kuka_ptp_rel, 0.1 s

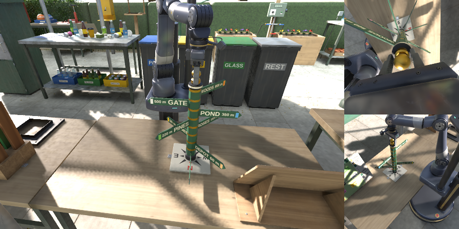R joints -28 21 70 0 89 119, 448 205 448, 0 0 -100, 100 -2 0, 47. Torso joints 439. Base. Camera 1167 200 729, -84 -11 -54, -13 99 0

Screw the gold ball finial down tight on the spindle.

PTP_REL {A1 0.04, A2 0.02, A3 0.01, A4 -0.01, A5 -0.04, A6 -12.06}
